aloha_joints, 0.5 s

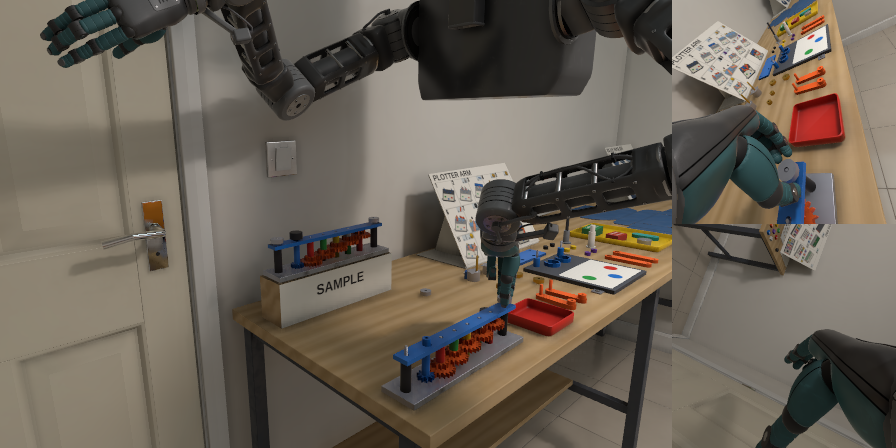R joints 63 11 -46 79 0 -80 -29, 744 -135 534, 53 -72 -44, 75 64 -15, 96, tips 15 -12 123, 21 106 124, 4 106 125, -13 107 122. L joints 30 51 -92 120 70 -64 -87, 123 129 96, 0 0 -100, 88 48 0, 34, tips 16 -22 124, 23 -71 126, 6 -71 125, -10 -40 66. Torso joints 633. Base. Camera 923 579 451, -62 -75 -23, -77 64 -2
[0.530, 0.895, -1.606, 2.099, 1.224, -1.111, -1.512, 0.36, 0.016, -0.022, 0.124, 0.023, -0.071, 0.126, 0.006, -0.071, 0.125, -0.010, -0.040, 0.066, 1.103, 0.185, -0.795, 1.384, -0.003, -1.390, -0.513, 1.00, 0.015, -0.012, 0.123, 0.021, 0.106, 0.124, 0.004, 0.106, 0.125, -0.013, 0.107, 0.122, 0.633, 0.000, 0.000, 0.000]

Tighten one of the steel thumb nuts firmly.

[0.290, 1.090, -1.485, 2.195, 0.949, -0.653, -0.918, 0.19, 0.015, -0.032, 0.124, 0.023, -0.064, 0.126, 0.006, -0.065, 0.125, -0.010, -0.040, 0.065, 1.103, 0.185, -0.796, 1.383, -0.004, -1.391, -0.513, 1.00, 0.015, -0.012, 0.123, 0.021, 0.106, 0.124, 0.004, 0.106, 0.125, -0.013, 0.107, 0.122, 0.633, 0.000, 0.000, 0.000]
